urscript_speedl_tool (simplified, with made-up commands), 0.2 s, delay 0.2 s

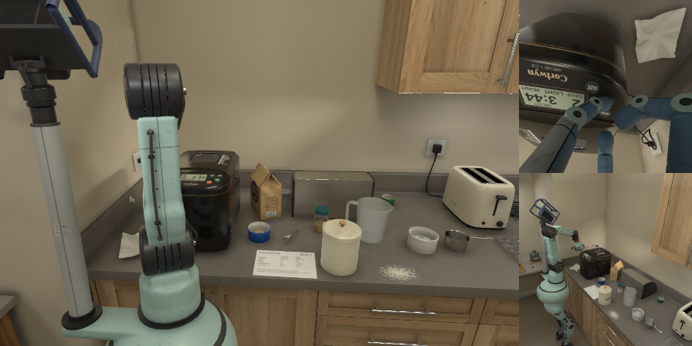R -308 404 1007, 3 94 34, -91 -11 40, 9, tips 0 0 147, 16 10 108, -16 9 109. Base. Camera 699, 0 37 93, 100 1 0

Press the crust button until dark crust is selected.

speedl(in_tool([-0.003, -0.001, -0.003, 0.00, 0.00, 0.00]), a=5)
rq_move(238)
set_thumb([0.000, 0.009, -0.006])
set_index([0.000, 0.000, 0.000])
set_middle([0.000, 0.000, 0.000])
set_base([0.000, 0.000, 0.00])
